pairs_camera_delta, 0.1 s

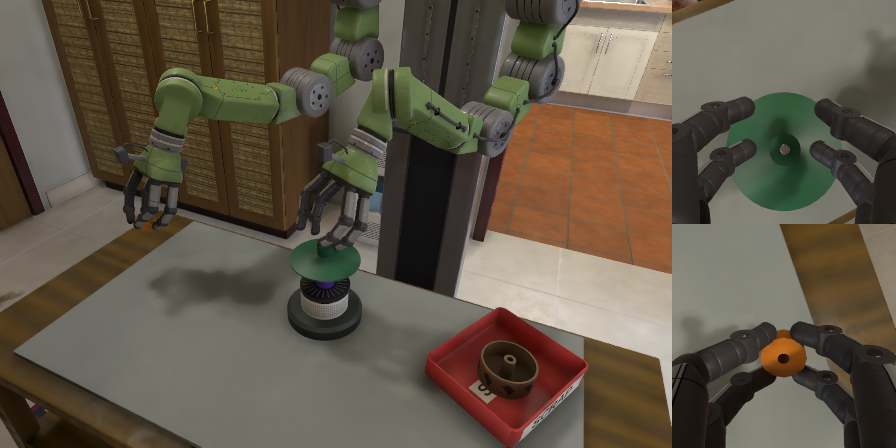R -375 -8 891, -36 91 22, -74 -42 53, 9, tips 19 -13 145, 18 12 146, -18 14 145, -18 -14 145. L -26 15 756, -46 88 14, -63 -43 65, 43, tips 18 30 147, 18 -29 147, -18 -30 146, -18 29 146. Base. Camera 1467, 2 -84 -54

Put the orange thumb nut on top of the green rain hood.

R: position x=+46 y=-1 z=-19 rotation rx=+3.6 ry=-5.1 rz=-5.2 grip=-9 thumb thumb_x=-1 thumb_y=+8 thumb_z=-3 index index_x=+0 index_y=-13 index_z=-5 middle middle_x=+0 middle_y=-14 middle_z=-6 ring ring_x=+0 ring_y=+12 ring_z=-4 | L: position x=+20 y=-11 z=-24 rotation rx=+0.1 ry=-2.1 rz=-1.5 grip=+1 thumb thumb_x=+0 thumb_y=+0 thumb_z=+0 index index_x=+0 index_y=+0 index_z=+0 middle middle_x=+0 middle_y=+0 middle_z=+0 ring ring_x=+0 ring_y=+1 ring_z=+0 | base forward=+0 left=+0 turn_left=+0.0
